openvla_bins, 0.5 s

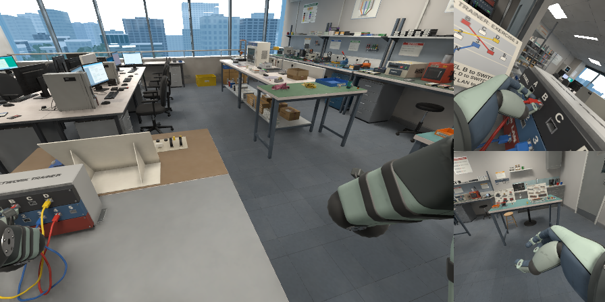R 390 137 529, 17 6 98, 98 12 -18, 19, tips 13 17 104, 13 61 105, 5 36 62, -8 34 56. L -646 178 585, -28 -40 87, 96 -16 24, 1, tips 10 -31 103, 14 -50 105, 6 -38 53, -9 -36 47. Base. Camera 1518, 0 -86 -52

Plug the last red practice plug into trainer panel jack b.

128 128 129 128 128 128 61 128 128 128 128 128 128 128 128 128 128 128 128 128 131 125 128 129 128 2 128 128 128 128 128 128 128 128 128 128 128 128 128 128 128
